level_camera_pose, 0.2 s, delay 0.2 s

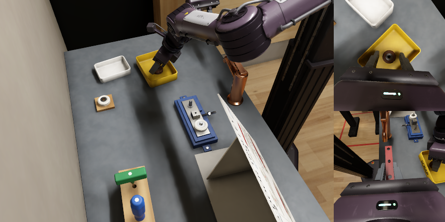R 140 649 908, 22 66 -72, -95 0 -30, 21. L -51 739 813, -43 88 20, 43 0 90, 58. Base. Camera 774, -1 78 63, 100 2 0
R535662477522566428405500470021 L487685453457588520543500590058 B500500500

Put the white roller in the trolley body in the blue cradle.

R535662477522566428405500470000 L479674446454587518537501593064
